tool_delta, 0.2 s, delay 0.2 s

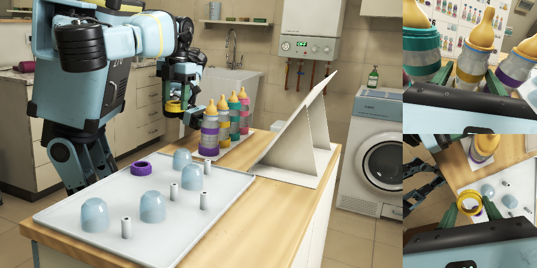R -65 241 1027, 0 100 0, 79 0 -61, 57. L 83 339 1153, 84 18 -51, -52 1 -85, 74. Base. Camera 416, 1 31 95, 100 -5 0

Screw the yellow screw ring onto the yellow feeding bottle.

R559511463500500401490 L500500500499500500449 B500500500
